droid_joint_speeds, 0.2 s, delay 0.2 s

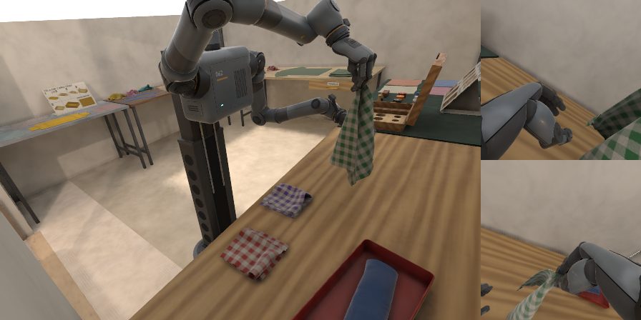R joints 122 43 -96 108 83 -75 113, 564 66 1204, 4 14 -99, 95 -32 0, 0, tips 17 42 123, 24 53 126, 6 48 125, -13 48 121. L joints -12 17 0 122 45 -41 51, 558 219 978, 42 -83 -37, -89 -46 1, 36, tips 17 -20 123, 26 -73 125, 6 -73 124, -15 -73 121. Torso joints 705. Base. Camera 749 -716 1379, -58 66 -47, 78 61 -11

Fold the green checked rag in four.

[0.00, 0.01, 0.00, 0.01, 0.00, 0.00, 0.00, 1.00, 0.000, 0.000, 0.000, 0.000, 0.000, 0.000, 0.000, 0.000, 0.000, 0.000, 0.000, 0.000, 0.00, -0.01, -0.01, 0.00, -0.02, 0.00, 0.00, 0.62, 0.000, 0.000, 0.000, 0.000, 0.000, 0.000, 0.000, 0.000, 0.000, 0.000, 0.000, 0.000, 0.000, 0.000, 0.000, 0.00]
